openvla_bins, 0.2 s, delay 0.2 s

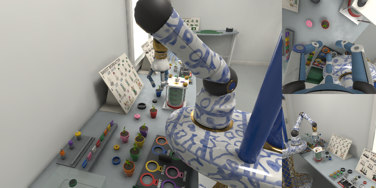R 95 -43 859, 2 87 49, 94 15 -31, 42, tips 0 -29 146, 25 14 147, -25 15 147. Base. Camera 602, -2 -88 -48

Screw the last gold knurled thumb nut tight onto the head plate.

99 153 109 127 90 107 75 128 128 128 128 128 128 128 128 128 128 128 128
